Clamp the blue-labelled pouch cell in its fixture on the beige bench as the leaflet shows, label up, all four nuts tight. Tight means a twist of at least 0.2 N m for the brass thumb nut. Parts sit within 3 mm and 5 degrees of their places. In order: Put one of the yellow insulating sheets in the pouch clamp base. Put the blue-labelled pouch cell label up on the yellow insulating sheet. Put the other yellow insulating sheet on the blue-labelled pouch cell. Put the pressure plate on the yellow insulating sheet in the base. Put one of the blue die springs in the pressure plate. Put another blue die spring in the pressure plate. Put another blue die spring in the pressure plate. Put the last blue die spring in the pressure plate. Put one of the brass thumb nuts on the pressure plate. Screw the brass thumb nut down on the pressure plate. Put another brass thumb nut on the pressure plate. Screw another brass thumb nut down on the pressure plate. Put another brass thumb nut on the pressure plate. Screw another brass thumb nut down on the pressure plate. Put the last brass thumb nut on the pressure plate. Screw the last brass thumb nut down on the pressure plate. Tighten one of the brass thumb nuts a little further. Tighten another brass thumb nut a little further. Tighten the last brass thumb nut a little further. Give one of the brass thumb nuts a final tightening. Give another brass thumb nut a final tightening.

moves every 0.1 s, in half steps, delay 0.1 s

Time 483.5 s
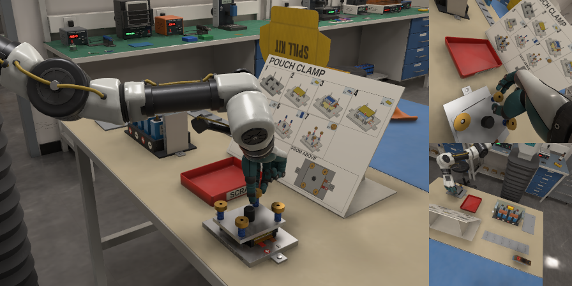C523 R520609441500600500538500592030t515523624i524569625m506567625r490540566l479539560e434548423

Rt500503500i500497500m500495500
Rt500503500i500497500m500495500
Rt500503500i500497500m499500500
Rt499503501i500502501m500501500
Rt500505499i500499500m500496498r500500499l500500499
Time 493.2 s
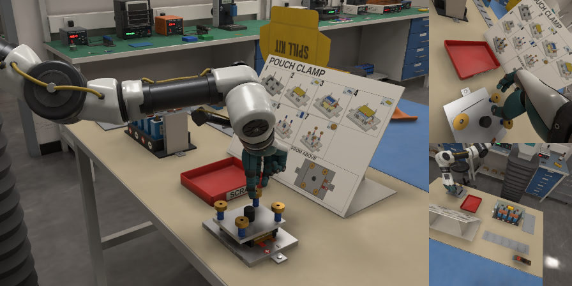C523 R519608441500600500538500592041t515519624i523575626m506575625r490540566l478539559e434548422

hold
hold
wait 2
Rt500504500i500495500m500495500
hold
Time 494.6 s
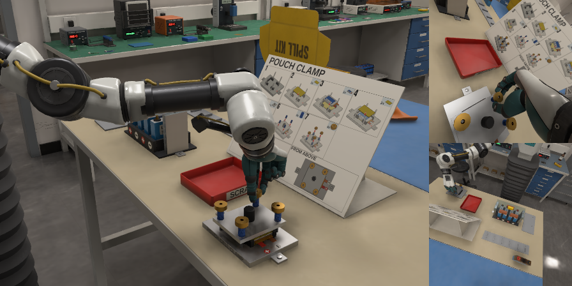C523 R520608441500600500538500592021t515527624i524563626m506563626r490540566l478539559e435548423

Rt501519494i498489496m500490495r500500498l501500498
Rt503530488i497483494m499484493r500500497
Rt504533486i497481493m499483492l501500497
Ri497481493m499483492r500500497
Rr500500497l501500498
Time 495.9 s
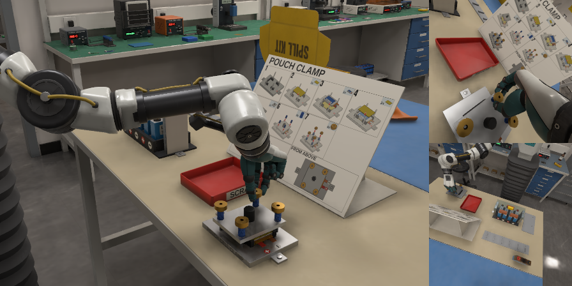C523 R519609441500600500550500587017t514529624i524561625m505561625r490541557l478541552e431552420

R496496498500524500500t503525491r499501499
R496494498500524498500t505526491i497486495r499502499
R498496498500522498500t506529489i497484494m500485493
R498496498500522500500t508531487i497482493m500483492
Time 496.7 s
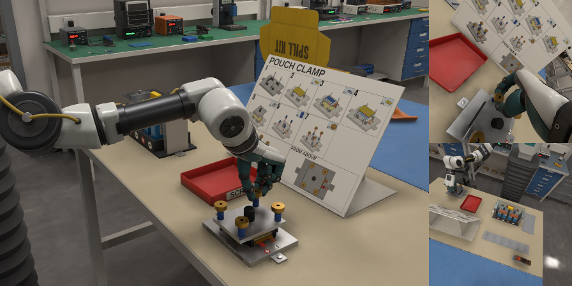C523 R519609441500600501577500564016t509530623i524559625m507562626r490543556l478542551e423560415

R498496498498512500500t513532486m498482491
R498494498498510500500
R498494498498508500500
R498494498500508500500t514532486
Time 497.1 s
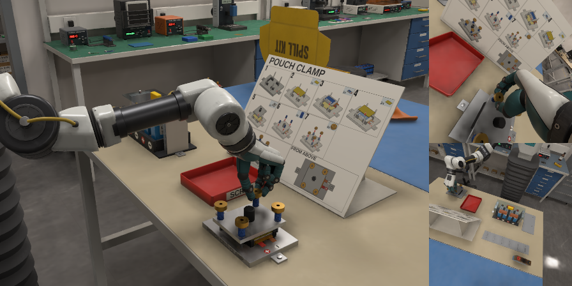C523 R519609441500600500581500558015t509530623i525559625m506562625r490543556l478542551e422561415

R498494498500508498500
Rt515532486i496484493
hold
Rt516532486m499481491
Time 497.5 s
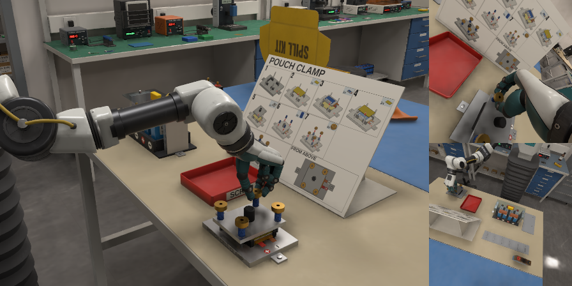C523 R519609441501600500583499556015t510530623i525559625m506562625r490543556l478542551e421562415

hold
R498496498498504500500
R498496498498510500500t516533485i496483493
R496496498500518500500
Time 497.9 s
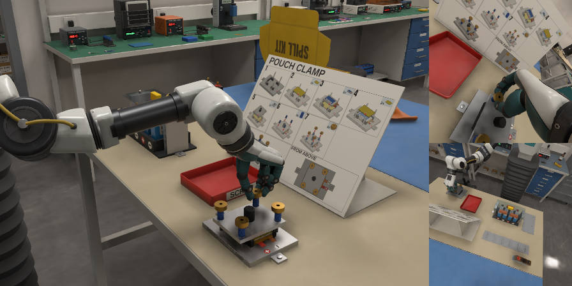C523 R519609441501600500584500554016t512530623i525560625m508562625r490543556l478542551e421562415

R496496498500522500500
R496496500500522500500
Rt516533485m497480490
R498496500500506500500
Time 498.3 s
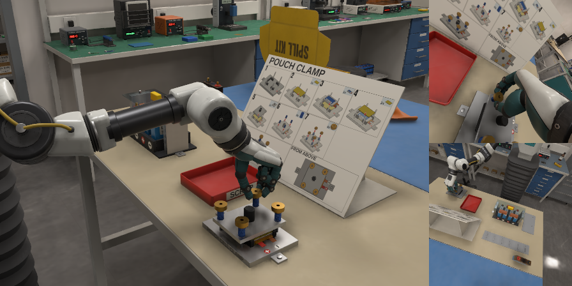C523 R519609441501600500590499543016t513530623i525560625m506562626r490543556l478542551e419564415

hold
Ri494480492m503488494
Rt511525490i496485494m503491496
R498496500498502500500t500509498i499495499m501497499
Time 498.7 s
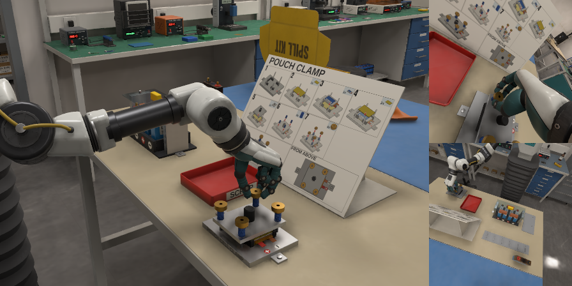C523 R519608441501600501591499542008t529537622i524560625m504559625r490543556l478542551e419564416

Rt490492502i502502500m499499499
Rt489481505i502507501m499502500
Rt489480504i501508500m499505499
Rt488470504i500514500m500515500r500498504l500499504
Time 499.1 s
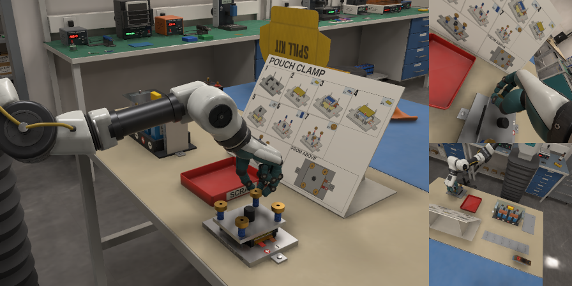C523 R520608443501600501591499542007t528540620i526563625m502561624r490543556l478542551e419564417

Rt486468504i499511500m502514501r500499503l500499503
Rt484468503i498508500r500498507l501498506
Rt494495500m503503500r500499504l501500503
Rt500507500i499501500m502501500r500500504l500500503
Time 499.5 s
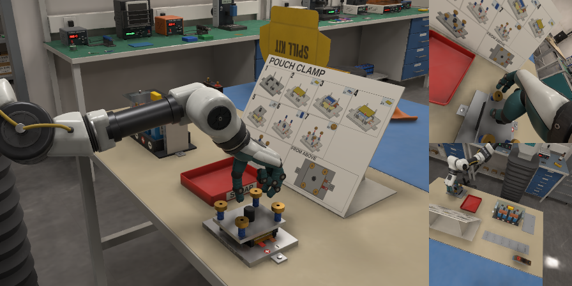C523 R519609440500600500591500541052t512507624i524574625m504575625r490541562l478540556e419564416

Rt502511500r500500502l500500502
Rr500500502
Rt501503500m501500500r500500502
Rr500500502l501500501
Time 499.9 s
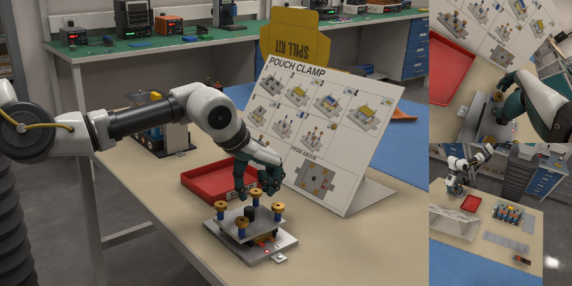C523 R519609441500600500591500542041t515518624i524575625m506575625r490541565l478540559e419564416

Rr500499501
Rr500499501
Rl500499501
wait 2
R496478500
R498458498500498500500
R507438487500492500500
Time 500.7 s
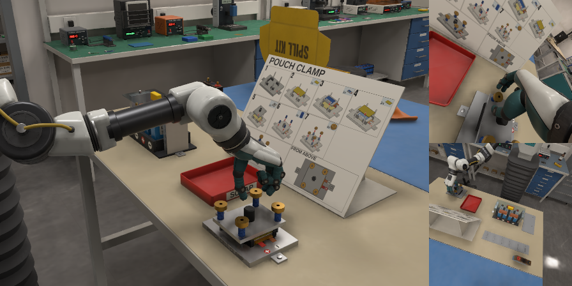C523 R519606441500600500591500542041t515518624i524575625m507575625r490540566l478539560e419563415

R518432472500482500500
R527456456500472500500
R536490443500464500500
R532520447500468500500
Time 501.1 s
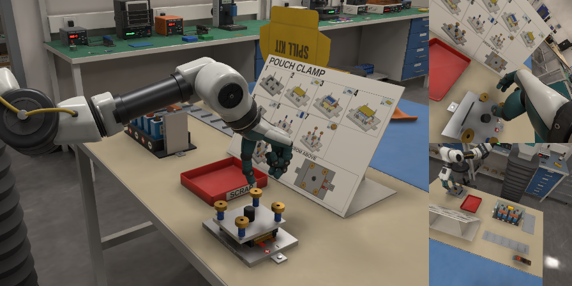C523 R524597434500600499583500556041t515518624i524575625m507575625r490540566l478539560e427554412

R521544462500476500500
R507554483500486500500
R498542496
R494522500
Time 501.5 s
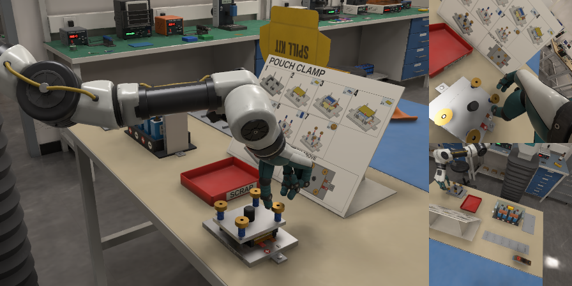C523 R529606427499600500574500568041t515518624i524575625m507575625r490540566l478539560e434546418

hold
hold
hold
hold
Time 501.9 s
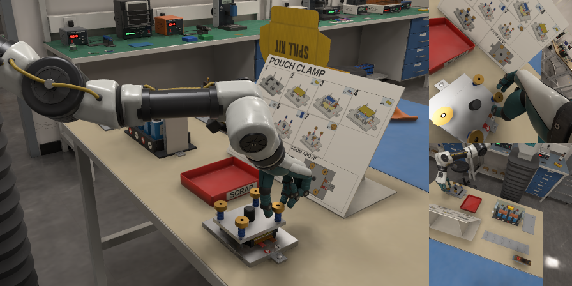C523 R529609427500600500574500568041t515518624i524575625m507575625r490540566l478539560e434546419

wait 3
Rt500504500i500496500m500495500
R494494500
Rt500504500i500495500
Rt500503500i500496500m500495500
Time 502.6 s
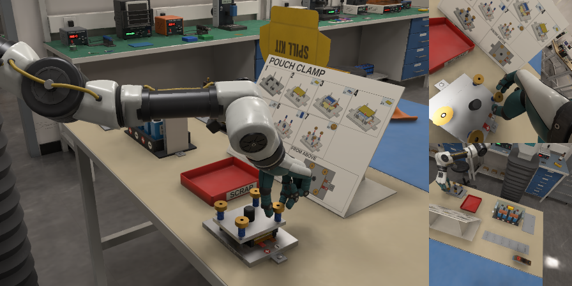C523 R529608427500600500574500568033t515522624i524571625m507570625r490540566l478539560e434547419

Rt500503500i500496500
Rt500503500i500496500m500495500
Rt500503500i500496500m500495500
Rt500504500i500496500m500495500
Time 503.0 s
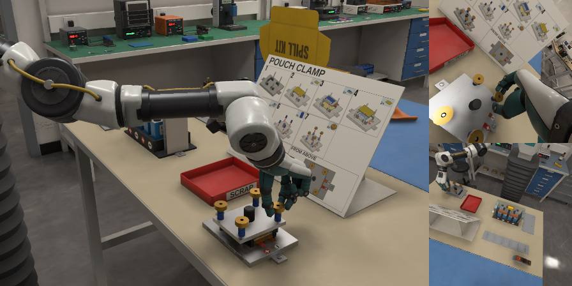C523 R529608427500600500574500568025t515525624i524566625m507565625r490540566l478539560e434547419

Rt500504500i500495500m500498500
Rt500498500i500495500m500501500
Rt500501500i499500500m500498500
Rt501514496i499494498m499492497r500500498l501501498
Rt502525493i498489496m499487495r500500497
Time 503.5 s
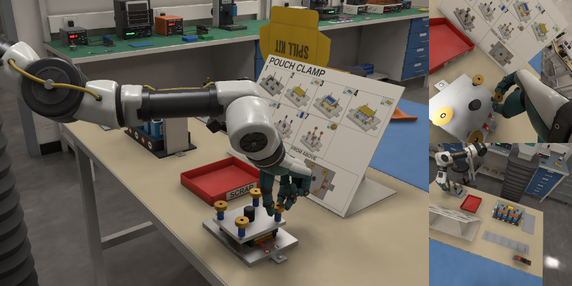C523 R529608427500600500574500568022t515526624i524563626m507564626r490540566l478539560e434547419

Rt502520494i499490497m499489496l501501497
Rt502522493i498488496m500488495r500500497l501500497
Rr500500497
Rr500500497l500500498
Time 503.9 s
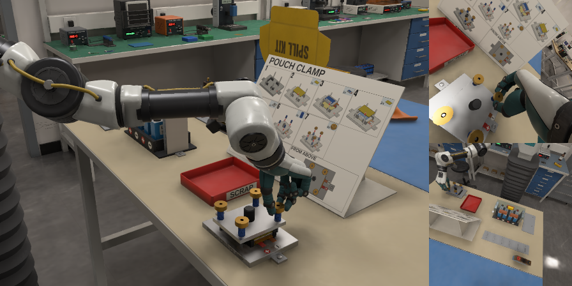C523 R529608427500600500574500568017t516530624i524562625m506562625r490540562l479540556e434547419

Rm499489495r500500497l500500498
hold
R494496500500502500500t501522492i498489496r500501497l500501498
R494496500500510500500
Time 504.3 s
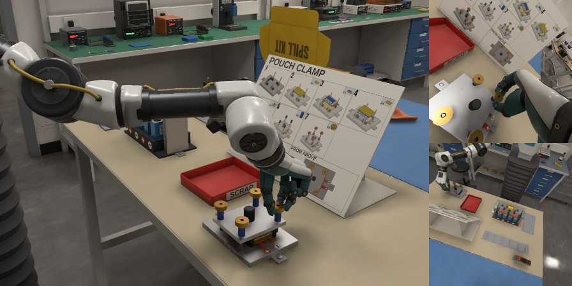C523 R529608427500600500574500567017t516530624i524562625m506562625r490540559l479540554e434547419

R494494500500518498500
R494494500500522498500r500501498l500501498
R496494500500524500500
R496494500500524500500
